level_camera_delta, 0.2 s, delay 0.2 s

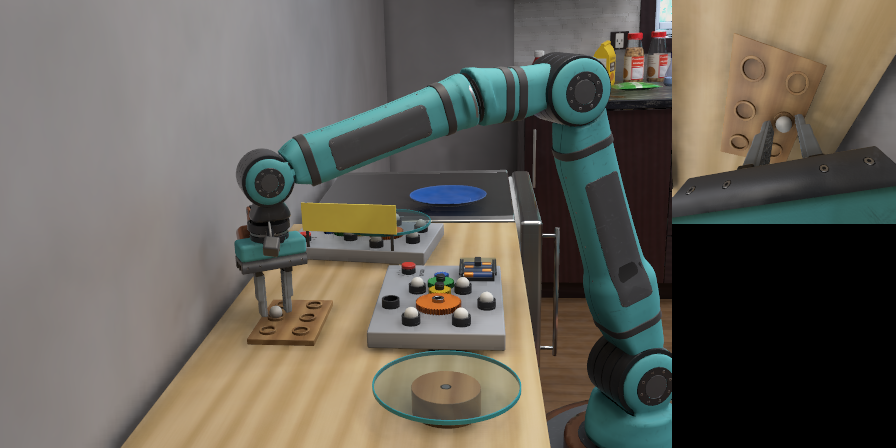R -131 501 1247, 0 100 0, -94 0 -35, 31. Camera 1392, -2 28 96, 100 6 0

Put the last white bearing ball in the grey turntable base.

R500499500500500500469
